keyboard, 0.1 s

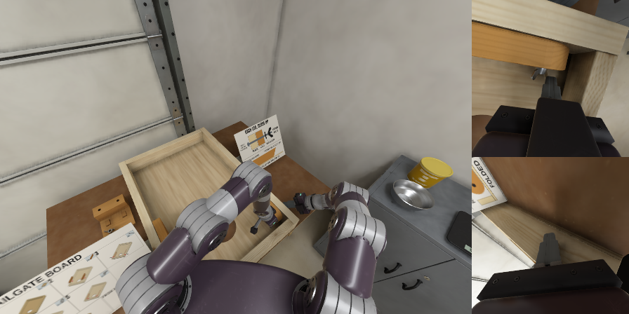R 261 866 462, -72 64 26, 42 71 -57, 0. L 166 859 365, 29 95 12, 61 -9 -79, 0. Base. Camera 926, 0 73 68, 100 0 0

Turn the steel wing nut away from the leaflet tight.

R> s1 L> a11 r5 w15
